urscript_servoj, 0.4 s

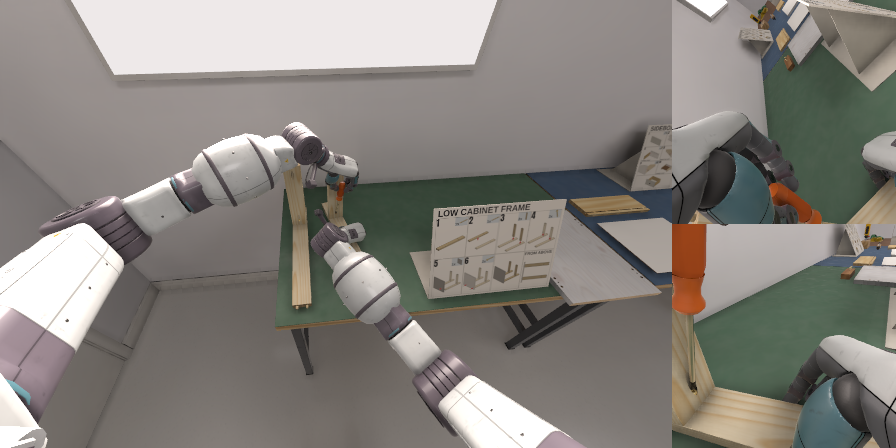R joints 34 5 -39 86 -26 -84 116, 752 -13 820, 50 21 -84, 38 -93 -1, 34, tips 22 21 153, 22 94 154, 9 55 79. L joints 75 33 -70 91 -116 52 155, 793 12 1034, 39 8 -92, -29 96 -4, 11, tips 21 -44 152, 36 -76 155, 8 -74 153. Torso joints 556. Base. Head 2 46. Camera 125 3 1538, 70 3 -72, 4 -100 0
servoj([0.5853, 0.0831, -0.6822, 1.4960, -0.4507, -1.4661, 2.0318]) # right
rq_move(182) # right
set_thumb([0.022, 0.021, 0.153]) # right
set_index([0.022, 0.094, 0.154]) # right
set_middle([0.009, 0.055, 0.079]) # right
servoj([1.3152, 0.5746, -1.2213, 1.5853, -2.0306, 0.9004, 2.6999]) # left
rq_move(232) # left
set_thumb([0.021, -0.044, 0.152]) # left
set_index([0.036, -0.076, 0.155]) # left
set_middle([0.008, -0.074, 0.153]) # left
set_torso([0.556])
set_base([0.000, 0.000, 0.0000])
set_head([0.0365, 0.8016])

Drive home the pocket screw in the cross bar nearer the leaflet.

servoj([0.5858, 0.0830, -0.6837, 1.4935, -0.4524, -1.4653, 2.0321]) # right
rq_move(214) # right
set_thumb([0.023, 0.049, 0.147]) # right
set_index([0.026, 0.065, 0.147]) # right
set_middle([0.009, 0.055, 0.080]) # right
servoj([1.3119, 0.5737, -1.2207, 1.5829, -2.0375, 0.8905, 2.6936]) # left
rq_move(255) # left
set_thumb([0.022, -0.060, 0.147]) # left
set_index([0.032, -0.064, 0.151]) # left
set_middle([0.008, -0.065, 0.150]) # left
set_base([0.000, 0.000, 0.0003])
